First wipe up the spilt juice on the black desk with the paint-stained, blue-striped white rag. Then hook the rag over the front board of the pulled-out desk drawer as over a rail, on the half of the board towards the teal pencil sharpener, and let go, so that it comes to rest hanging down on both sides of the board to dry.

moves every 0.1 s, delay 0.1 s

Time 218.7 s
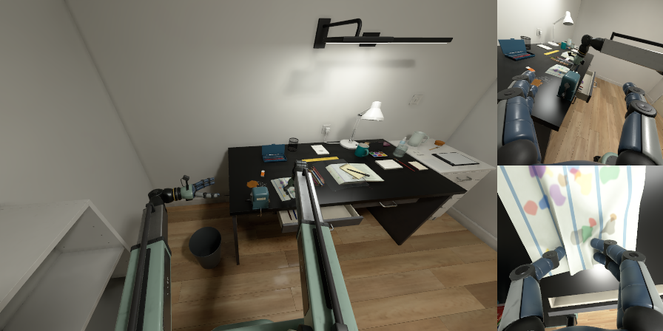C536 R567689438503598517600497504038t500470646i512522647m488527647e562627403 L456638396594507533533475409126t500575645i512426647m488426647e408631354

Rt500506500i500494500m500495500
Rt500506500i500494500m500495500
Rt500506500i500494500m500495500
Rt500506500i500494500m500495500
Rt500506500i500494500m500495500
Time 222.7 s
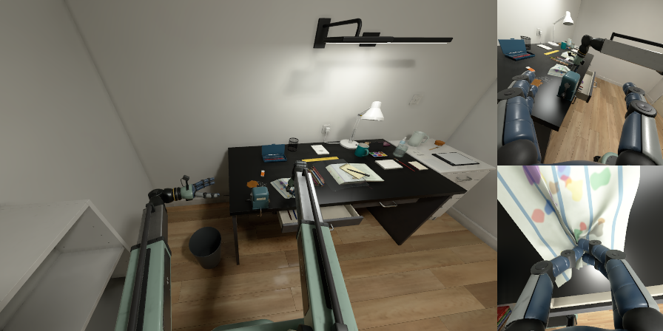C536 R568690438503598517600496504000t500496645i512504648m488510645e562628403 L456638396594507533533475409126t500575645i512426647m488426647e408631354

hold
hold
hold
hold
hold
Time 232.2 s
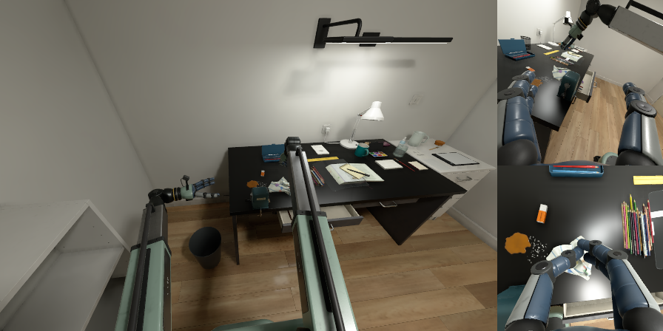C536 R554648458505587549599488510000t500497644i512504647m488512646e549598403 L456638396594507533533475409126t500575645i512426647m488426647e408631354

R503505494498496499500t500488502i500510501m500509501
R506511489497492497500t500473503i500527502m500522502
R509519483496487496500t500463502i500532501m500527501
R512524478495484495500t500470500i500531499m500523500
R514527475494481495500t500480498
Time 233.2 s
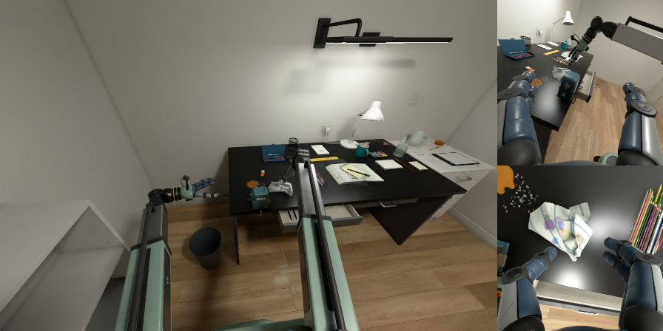C536 R562665443499592538585481548070t500456645i512543646m488542647e558609395 L456638396594507533533475409126t500575645i512426647m488426647e408631354

hold
R502502497499498499500
R500500499
hold
hold
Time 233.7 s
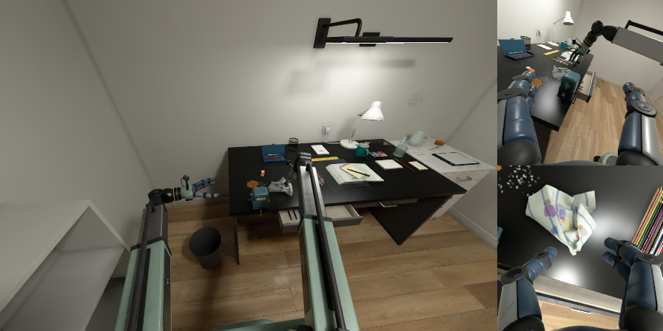C536 R564668440499593536582480554070t500456645i512543646m488542647e560612394 L456638396594507533533475409126t500575645i512426647m488426647e408631354

hold
R500499500500500501500
R501502499502500503500
R502506498504501507500
R503511496507502512500
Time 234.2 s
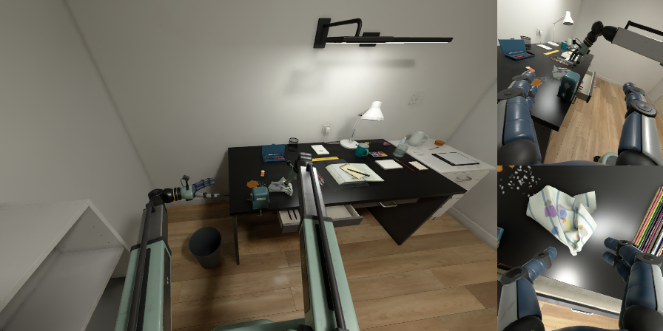C536 R564668440497593537582481554070t500456645i512543646m488542647e561612393 L456638396594507533533475409126t500575645i512426647m488426647e408631354

R503515496510503515500
R504517496511503517500
R504518496512503518500
R504516497511503517500
R502514498510503515500
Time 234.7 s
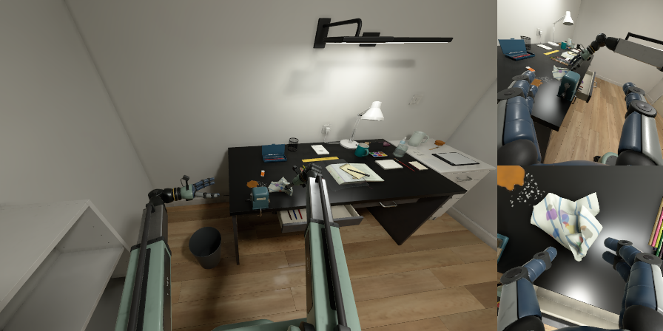C536 R564675439478584550587493549070t500456645i512543646m488542647e570621385 L456638396594507533533475409126t500575645i512426647m488426647e408631354

R501512500508502510500
R499514502506501506500
R498515505504501504500
R496516507504500503500
R496516508504500502500
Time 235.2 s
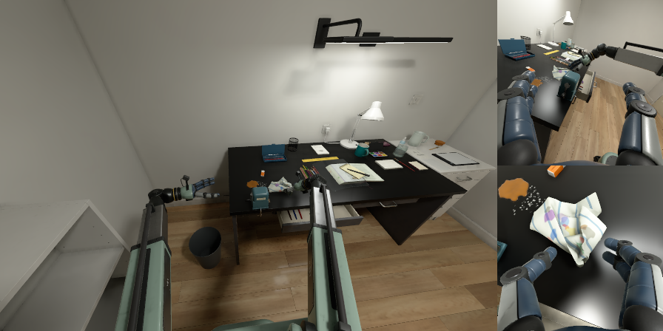C536 R564682440469575559589500546070t500456645i512543646m488542647e576632380 L456638396594507533533475409126t500575645i512426647m488426647e408631354

R495515507503500502500
R497510505502500501500
hold
hold
Rt500505500i500495500m500495500
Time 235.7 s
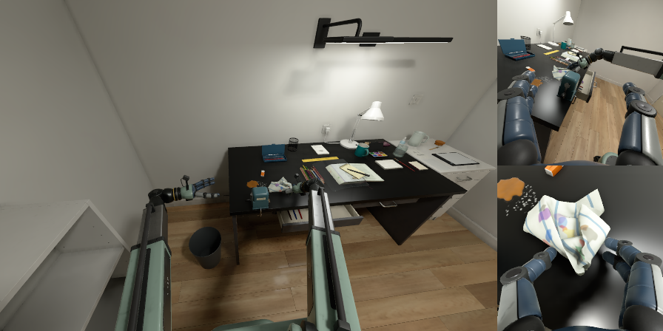C536 R563686443468572561589500546070t500456645i512543646m488542647e575638381 L456638396594507533533475409126t500575645i512426647m488426647e408631354

hold
Rt500505500i500495500
Rt500505500i500495500m500495500
Rt500505500i500495500m500495500
Rt500505500i500495500m500495500
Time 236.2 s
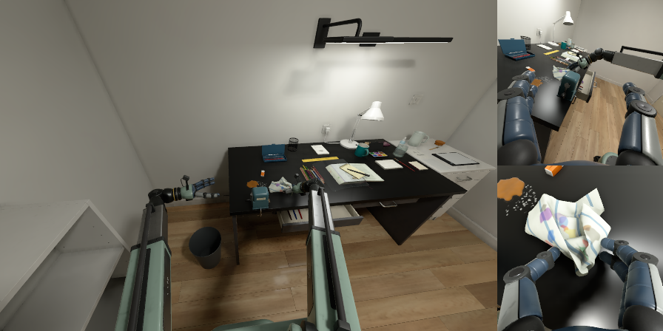C536 R563686442468572561589500546058t500462645i512537646m488537647e575638381 L456638396594507533533475409126t500575645i512426647m488426647e408631354

Rt500505500i500495500m500495500
Rt500505500i500495500m500494500
Rt500505500i500495500m500494500
Rt500505500i500495500m500494500
Rt500505500i500495500m500494500
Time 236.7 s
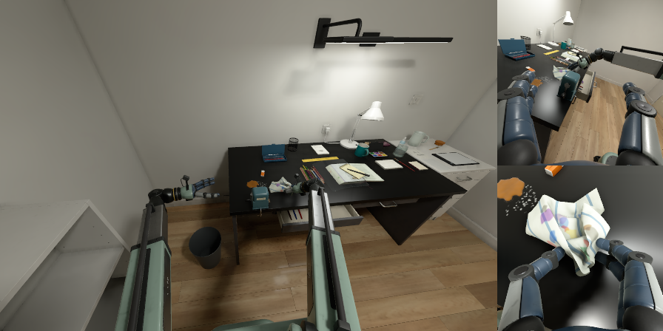C536 R563686443468572561589500546044t500469645i512530647m488529647e575638381 L456638396594507533533475409126t500575645i512426647m488426647e408631354

Rt500505500i500495500m500494500
Rt500505500i500495500m500494500
Rt500505500i500495500m500494500
Rt500505500i500495500m500494500
Rt500505500i500495500m500494500
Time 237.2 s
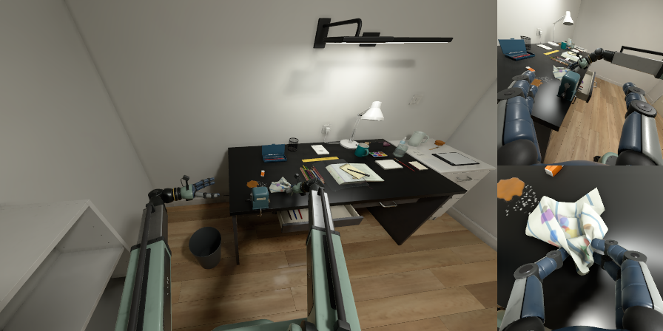C536 R563686443468572561589500546029t500476645i512523646m488521647e575638381 L456638396594507533533475409126t500575645i512426647m488426647e408631354

Rt500505500i500495500m500494500
Rt500505500i500495500m500494500
Rt500505500i500495500m500494500
Rt500505500i500495500m500494499
Rt500505500i500495500m500494499
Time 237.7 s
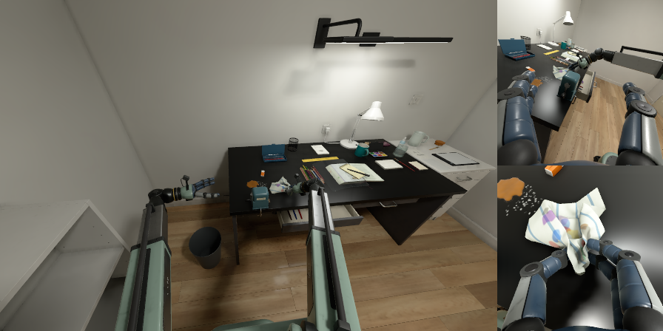C536 R563686443468572561589500546014t500484645i512516647m488512647e575638381 L456638396594507533533475409126t500575645i512426647m488426647e408631354

Rt500505500i500495500m500494500
Rt500505500i500495500m500495500
Rt500505500i500495500m500495500
Rt500505500i500495500m500494500
Rt500505500i500495500m500495500
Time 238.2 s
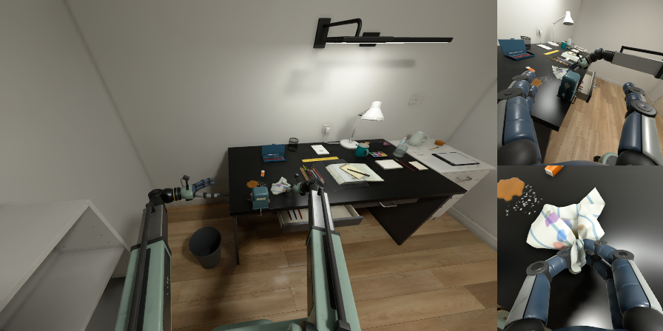C536 R563686443468572561589500546000t500491646i512510647m488505647e575638381 L456638396594507533533475409126t500575645i512426647m488426647e408631354

Rt500505500i500495500
Rt500506499i500495500
Rt500505499i500494500
Rt500505498i500498499m500494498
Rt500509496i500495497m500491496
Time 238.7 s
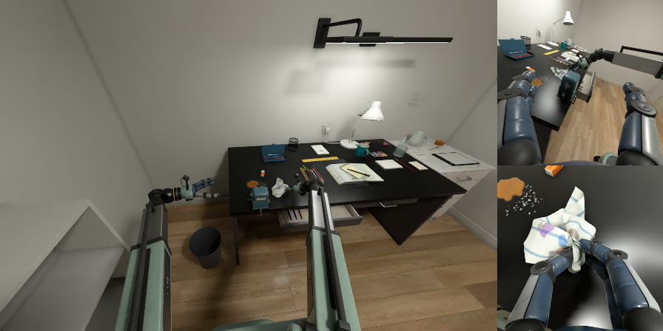C536 R563686442468572561589500546000t500492647i512505648m488505648e575638381 L456638396594507533533475409126t500575645i512426647m488426647e408631354

Rt500512494i500493496m500489495
Rt500513494i500492496m500488495
hold
hold
hold
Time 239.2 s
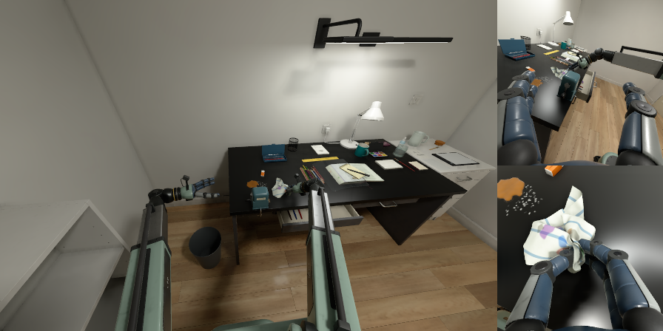C536 R563686443468572561589500546000t500493647i512505647m488505648e575638381 L456638396594507533533475409126t500575645i512426647m488426647e408631354

hold
hold
hold
hold
hold
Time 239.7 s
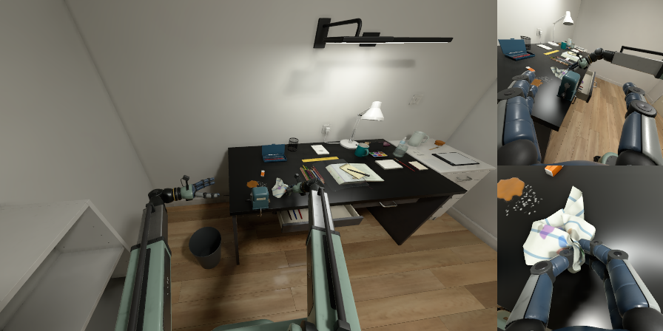C536 R563686442468572561589500546000t500493647i512505647m488505648e575638381 L456638396594507533533475409126t500575645i512426647m488426647e408631354

hold
hold
hold
hold
hold
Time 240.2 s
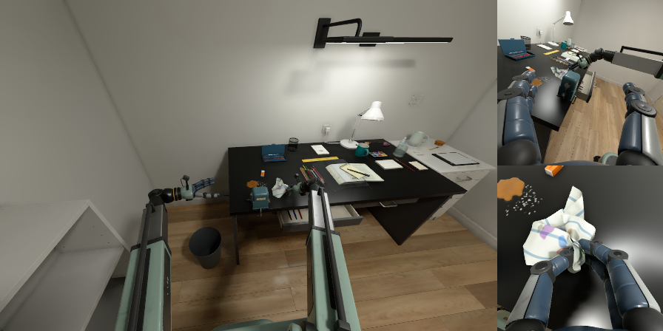C536 R563686443468572561589500546000t500493647i512505647m488505648e575638381 L456638396594507533533475409126t500575645i512426647m488426647e408631354

hold
hold
hold
hold
hold
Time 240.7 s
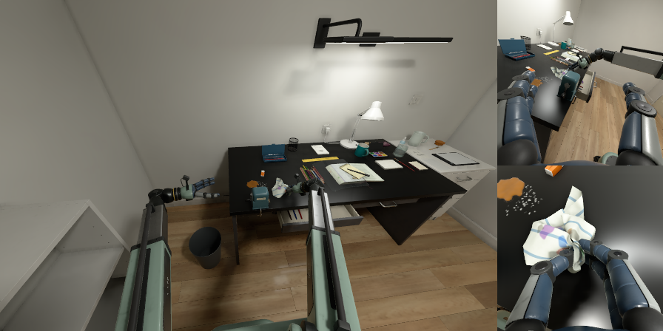C536 R563686443468572561589500546000t500493647i512505647m488505648e575638381 L456638396594507533533475409126t500575645i512426647m488426647e408631354

hold
hold
hold
hold
hold
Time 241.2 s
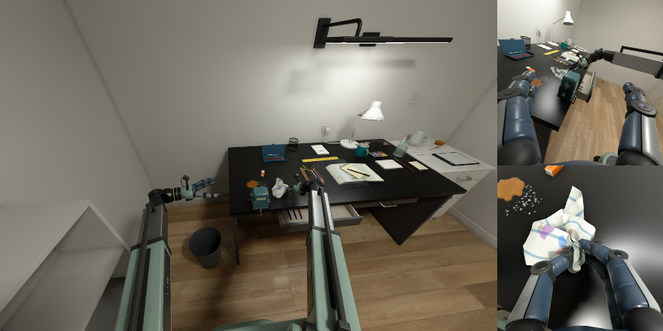C536 R563686442468572561589500546000t500493647i512505647m488505648e575638381 L456638396594507533533475409126t500575645i512426647m488426647e408631354

hold
hold
R498490501498503499500
R496480503496506499500
R494469505494510498500
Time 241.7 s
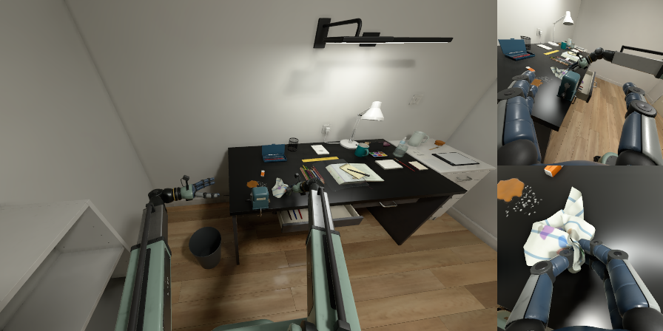C536 R563685443469573561589500545000t500493647i512505647m488505648e575638381 L456638396594507533533475409126t500575645i512426647m488426647e408631354

R494465506492511498500
R493464507491512498500
R491464509491512498500
R488466511492514498500
R485466514492517499500
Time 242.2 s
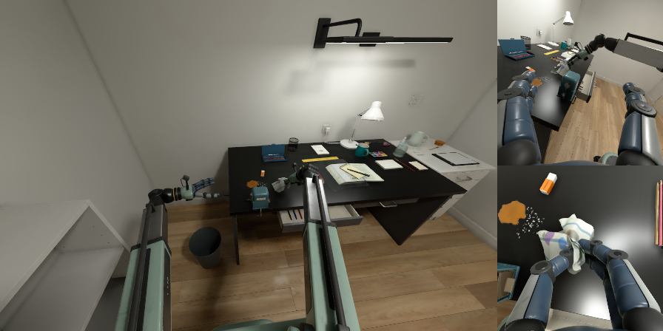C536 R560671446481581556596502529000t500493647i512505647m488505649e567622386 L456638396594507533533475409126t500575645i512426647m488426647e408631354

R482467517492519500500
R480467519492520501500
R479469520493520501500
R480471519493519501500
R484477515494515500500
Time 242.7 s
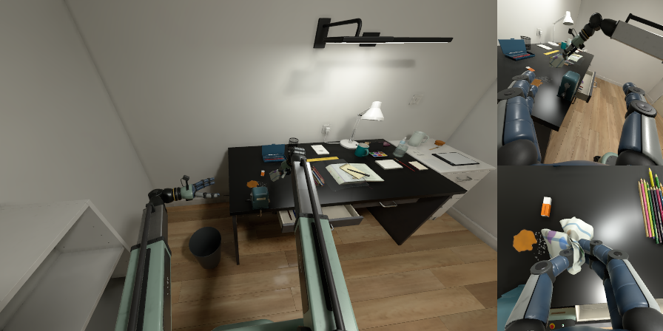C536 R552658453496587549600504501000t500493647i512505647m488505649e554607397 L456638396594507533533475409126t500575645i512426647m488426647e408631354

R488482511496511500500
R493490506498506500500
hold
hold
hold
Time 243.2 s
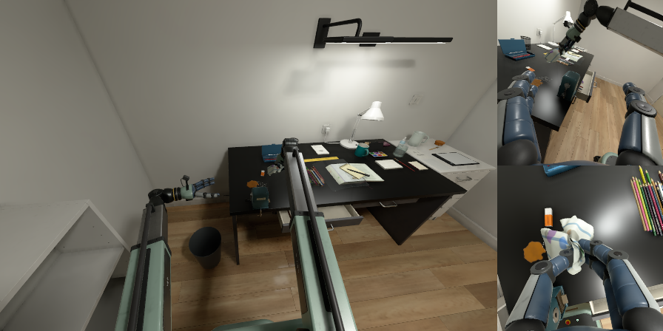C536 R549652457502589545599504488000t500493647i512505647m488505649e546600404 L456638396594507533533475409126t500575645i512426647m488426647e408631354

hold
hold
hold
hold
hold
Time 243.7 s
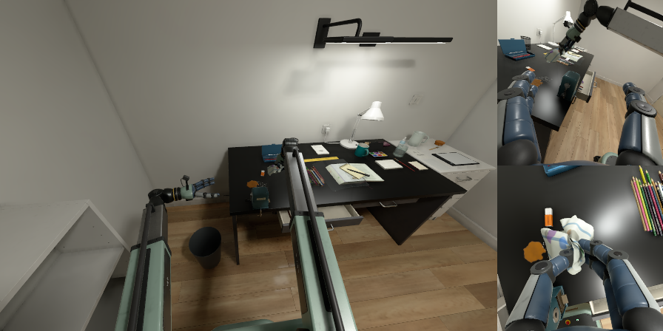C536 R549652457502589545599504488000t500493647i512505647m488505649e546600404 L456638396594507533533475409126t500575645i512426647m488426647e408631354

hold
hold
hold
hold
hold
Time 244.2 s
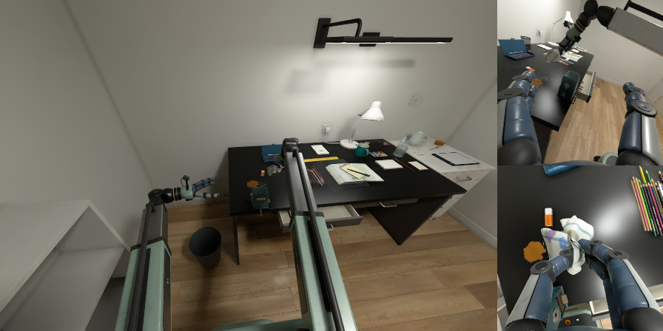C536 R549652457502589545599504488000t500493647i512505647m488505649e546600404 L456638396594507533533475409126t500575645i512426647m488426647e408631354

hold
hold
hold
hold
hold
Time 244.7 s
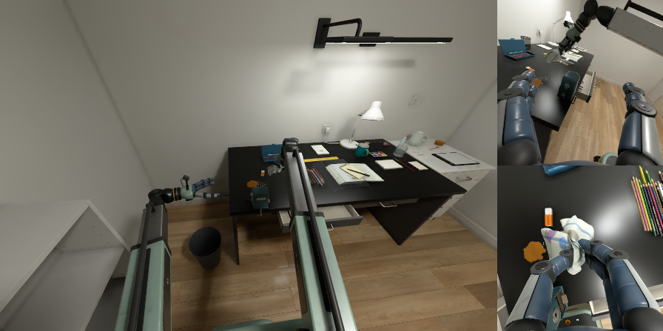C536 R549652457502589545599504488000t500493647i512505647m488505649e546600404 L456638396594507533533475409126t500575645i512426647m488426647e408631354

hold
hold
hold
hold
hold
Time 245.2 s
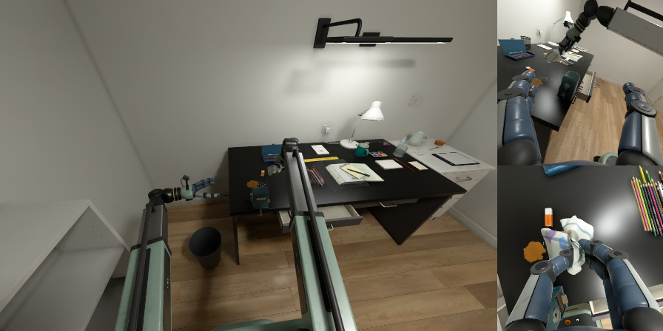C536 R549652457502589545599504488000t500493647i512505647m488505649e546600404 L456638396594507533533475409126t500575645i512426647m488426647e408631354

hold
hold
hold
hold
hold
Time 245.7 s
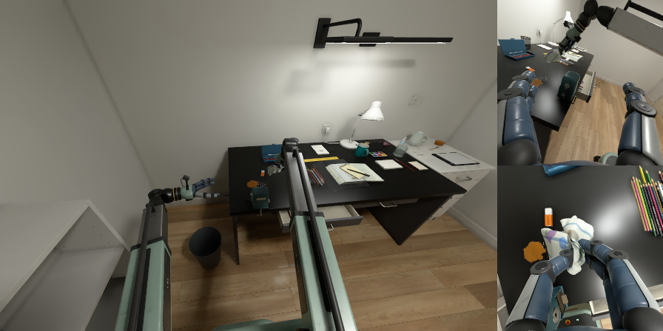C536 R549652457502589545599504488000t500493647i512505647m488505649e546600404 L456638396594507533533475409126t500575645i512426647m488426647e408631354

hold
hold
hold
hold
hold
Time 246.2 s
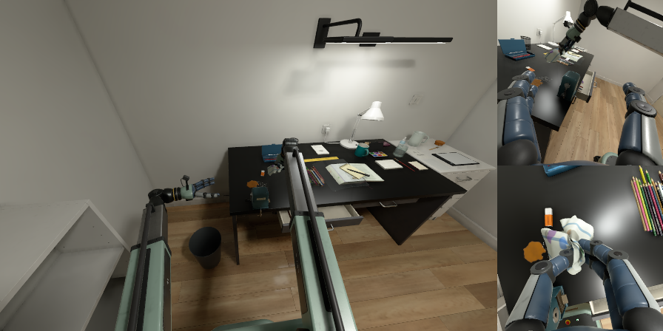C536 R549652457502589545599504488000t500493647i512505647m488505649e546600404 L456638396594507533533475409126t500575645i512426647m488426647e408631354

hold
hold
hold
hold
hold
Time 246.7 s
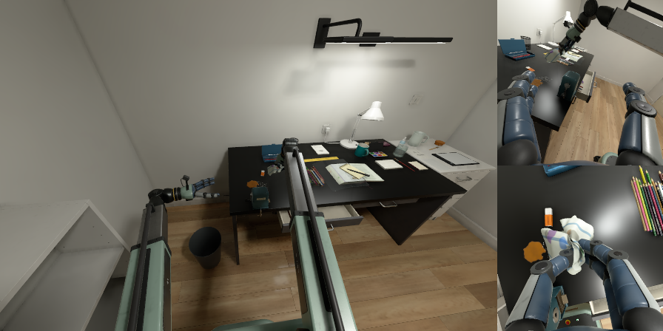C536 R549652457502589545599504488000t500493647i512505647m488505649e546600404 L456638396594507533533475409126t500575645i512426647m488426647e408631354

hold
hold
hold
hold
hold
